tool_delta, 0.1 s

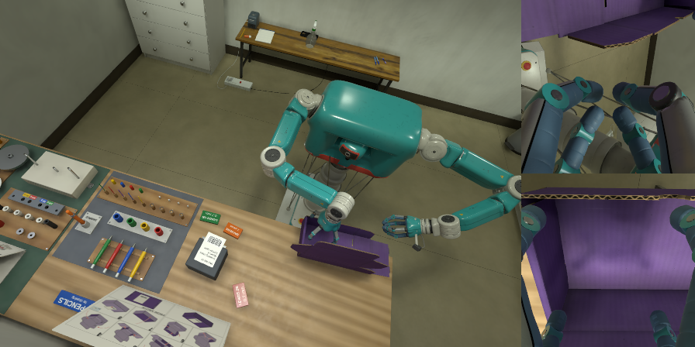R 326 977 351, 0 100 -3, 55 -2 -84, 116, tips 0 -65 123, 65 0 123, 0 65 123, -64 0 123. L 601 995 378, -79 58 19, -57 -58 -58, 15, tips 0 14 123, 15 0 123, 0 -14 123, -15 0 123. Base. Camera 1077, 7 85 52, 100 -8 0

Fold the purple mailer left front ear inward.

R496524534503503502501t500500500i500500500m500500499r500500500 L507489509499500500500t500500500i500500500m500500500r501500500 B500500500
